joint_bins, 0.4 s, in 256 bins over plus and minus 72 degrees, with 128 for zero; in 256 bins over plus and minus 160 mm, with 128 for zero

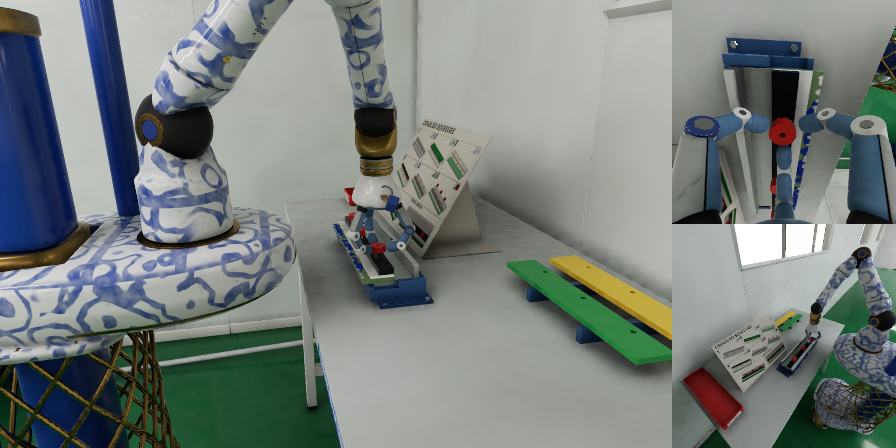R joints 33 39 51 132 -58 35 -89, 388 66 79, 0 1 -100, -89 46 0, 36, tips 0 -26 133, 23 13 133, -22 13 132. Torso joints 576. Base. Camera 176 -765 406, 15 94 -30, 98 -17 -4

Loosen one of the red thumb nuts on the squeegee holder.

112 119 108 128 148 117 200 64 128 128 128 128 128 128 128 128 128 128 128 128 128
